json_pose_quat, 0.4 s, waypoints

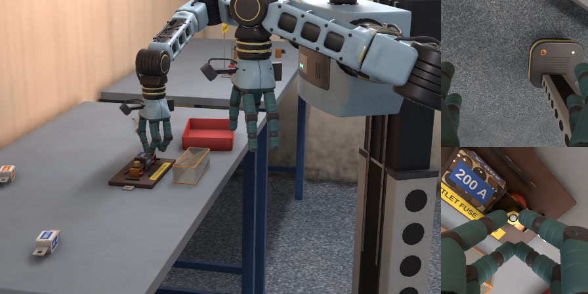R 446 -236 902, 0 0 -100, 30 -95 0, 8, tips 19 -13 130, 19 11 130, -19 6 128, -19 -6 129. L 362 359 1106, 0 0 -100, 0 -100 0, 112, tips 19 66 131, 19 -66 131, -19 -66 131, -19 66 131. Base. Camera 709 1544 1466, -23 -93 -30, -97 24 0
{"right": {"position": [0.446, -0.236, 0.902], "rotation": [0.000, 0.988, 0.151, -0.001], "gripper": 0.008, "thumb": [0.019, -0.013, 0.130], "index": [0.019, 0.011, 0.130], "middle": [-0.019, 0.006, 0.128], "ring": [-0.019, -0.006, 0.129]}, "left": {"position": [0.362, 0.359, 1.106], "rotation": [0.000, -1.000, 0.000, 0.001], "gripper": 0.112, "thumb": [0.019, 0.066, 0.131], "index": [0.019, -0.066, 0.131], "middle": [-0.019, -0.066, 0.131], "ring": [-0.019, 0.066, 0.131]}, "base": [0.000, 0.000, 0.000]}

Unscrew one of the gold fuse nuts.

{"right": {"position": [0.460, -0.249, 0.902], "rotation": [0.000, 0.772, 0.636, -0.002], "gripper": 0.000, "thumb": [0.019, -0.005, 0.127], "index": [0.019, -0.003, 0.124], "middle": [-0.019, -0.005, 0.123], "ring": [-0.019, 0.005, 0.124]}, "left": {"rotation": [0.001, -1.000, 0.000, 0.000]}}
